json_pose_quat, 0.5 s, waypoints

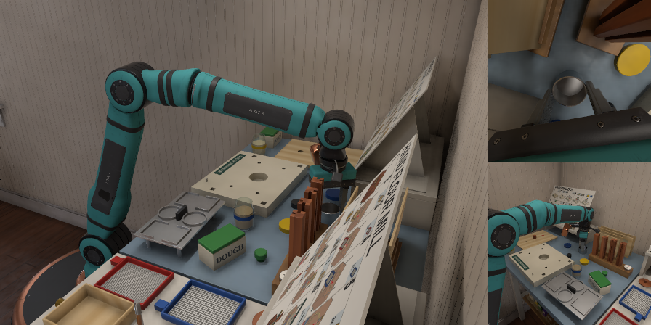R 794 -130 39, 0 0 -100, -97 -23 0, 56. Base. Camera 674 -1053 616, -10 89 -44, 99 11 -2
{"arm": {"position": [0.794, -0.130, 0.039], "rotation": [0.001, -0.785, 0.619, 0.001], "gripper": 0.056}, "base": [0.000, 0.000, 0.000]}

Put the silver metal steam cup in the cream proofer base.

{"arm": {"position": [0.794, -0.130, 0.057], "gripper": 0.046}}
